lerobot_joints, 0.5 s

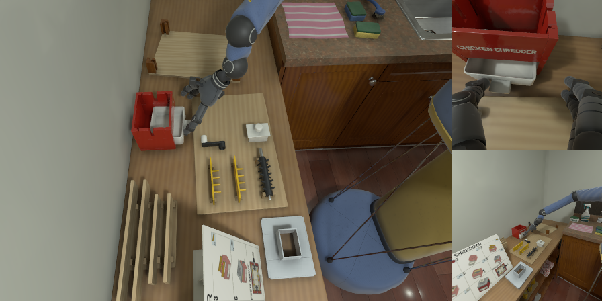R joints 85 58 -110 108 -38 -38 -142, 850 -379 54, 62 -3 -79, -5 -100 0, 146, tips 0 -85 177, 15 84 178, -15 83 178. Torso joints 749. Base. Camera 802 261 843, -8 -50 -86, -99 12 2
{"j1.pos": 85.0, "j2.pos": 58.3, "j3.pos": -110.0, "j4.pos": 107.7, "j5.pos": -38.2, "j6.pos": -37.5, "j7.pos": -141.7, "grip.pos": 96, "thumb_x.pos": 0.0, "thumb_y.pos": -85.0, "thumb_z.pos": 176.8, "index_x.pos": 15.2, "index_y.pos": 83.5, "index_z.pos": 177.9, "middle_x.pos": -15.2, "middle_y.pos": 83.4, "middle_z.pos": 178.0, "t1.pos": 749.3, "forward.pos": 0.0, "left.pos": 0.0, "turn_left.pos": 0.0}

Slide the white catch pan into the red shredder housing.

{"j1.pos": 85.0, "j2.pos": 56.1, "j3.pos": -109.1, "j4.pos": 103.2, "j5.pos": -38.6, "j6.pos": -35.3, "j7.pos": -142.4, "grip.pos": 96, "thumb_x.pos": 0.0, "thumb_y.pos": -85.3, "thumb_z.pos": 176.4, "index_x.pos": 15.2, "index_y.pos": 84.2, "index_z.pos": 177.9, "middle_x.pos": -15.2, "middle_y.pos": 84.2, "middle_z.pos": 178.0, "t1.pos": 749.3, "forward.pos": 0.0, "left.pos": 0.0, "turn_left.pos": 0.0}
